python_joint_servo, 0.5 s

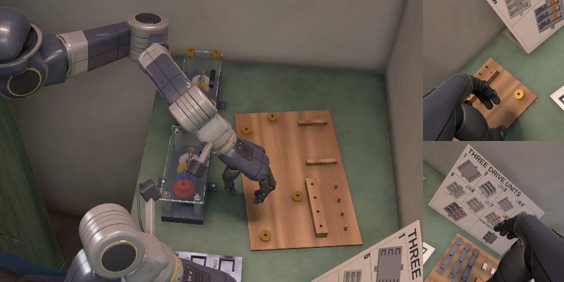R joints 43 84 -38 101 59 -115 34, 492 -240 305, 0 0 -100, 100 0 0, 96, tips 15 -12 123, 21 106 124, 4 106 125, -13 107 122, -28 104 102. L joints 38 76 -80 100 48 -81 54, 538 114 106, -2 0 -100, -100 10 2, 34, tips 15 -22 125, 24 -71 126, 6 -72 125, -10 -40 66, -21 -39 59. Torso joints 546. Base. Camera 523 -634 1166, -5 64 -77, 100 9 1
right.servo_j([0.743, 1.459, -0.660, 1.758, 1.038, -2.015, 0.601])
right.gripper.move(0.096)
right.move_thumb(0.015, -0.012, 0.123)
right.move_index(0.021, 0.106, 0.124)
right.move_middle(0.004, 0.106, 0.125)
right.move_ring(-0.013, 0.107, 0.122)
right.move_little(-0.028, 0.104, 0.102)
left.servo_j([0.655, 1.319, -1.390, 1.748, 0.845, -1.412, 0.934])
left.gripper.move(0.034)
left.move_thumb(0.015, -0.022, 0.125)
left.move_index(0.024, -0.071, 0.126)
left.move_middle(0.006, -0.072, 0.125)
left.move_ring(-0.010, -0.040, 0.066)
left.move_little(-0.021, -0.039, 0.059)
torso.move(0.546)
base.move(0.000, 0.000, 0.000)

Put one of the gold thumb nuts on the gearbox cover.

right.servo_j([0.744, 1.459, -0.658, 1.759, 1.040, -2.016, 0.602])
left.servo_j([0.481, 1.241, -1.444, 1.496, 0.732, -1.249, 0.914])
left.gripper.move(0.035)
left.move_middle(0.006, -0.072, 0.126)
